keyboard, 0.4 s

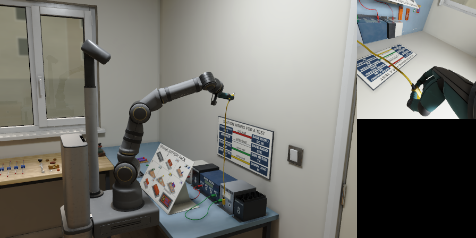R 259 152 1396, 90 35 24, -29 10 95, 5, tips 15 26 90, 15 49 92, 5 38 52. Base. Camera 760, 0 18 98, 100 -2 0

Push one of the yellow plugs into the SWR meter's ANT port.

> d3 f41 s11 q2 j2 x5
